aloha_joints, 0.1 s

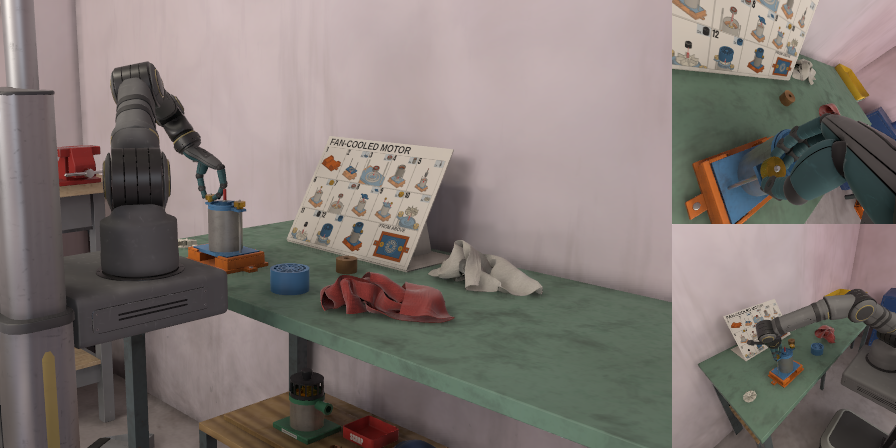R joints -61 49 -16 60 -21 87 117, 433 333 155, 0 2 -100, 44 -90 -2, 19, tips 13 23 105, 21 54 105, 5 54 105. Torso joints 591. Base. Camera -620 -1223 463, 67 72 -20, 73 -68 1
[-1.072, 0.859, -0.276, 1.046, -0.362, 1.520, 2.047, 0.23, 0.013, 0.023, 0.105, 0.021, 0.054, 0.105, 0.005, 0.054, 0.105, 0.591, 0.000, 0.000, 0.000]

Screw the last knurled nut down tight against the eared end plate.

[-1.089, 0.790, -0.269, 1.161, -0.415, 1.409, 1.966, 0.24, 0.012, 0.022, 0.105, 0.021, 0.055, 0.105, 0.006, 0.055, 0.105, 0.591, 0.000, 0.000, 0.000]
